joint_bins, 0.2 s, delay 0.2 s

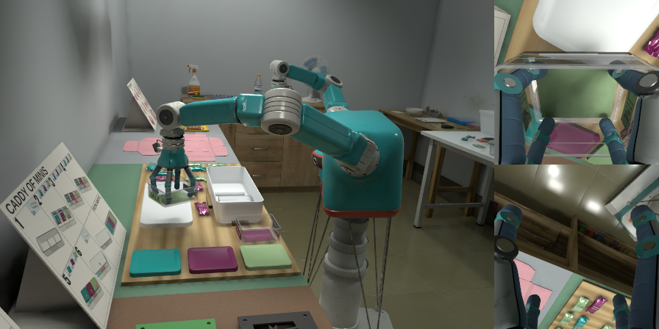R joints 98 110 -66 117 117 -104 -57, 333 -441 993, 1 0 -100, 0 100 0, 126, tips 0 -73 123, 72 0 123, 0 72 123, -72 0 123. L joints 119 67 -120 70 -56 79 -72, 564 413 908, 0 1 -100, 6 -100 -1, 80, tips 0 49 124, 47 0 125, 0 -45 125, -47 0 125. Torso joints 285. Base. Camera 252 1431 1323, 10 -95 -30, -99 -12 5

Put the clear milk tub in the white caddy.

128 128 128 128 128 127 128 255 128 128 128 128 128 128 128 128 128 128 128 128 135 123 131 147 126 123 215 255 128 128 128 128 128 128 128 128 128 126 128 126 127 128 128 128
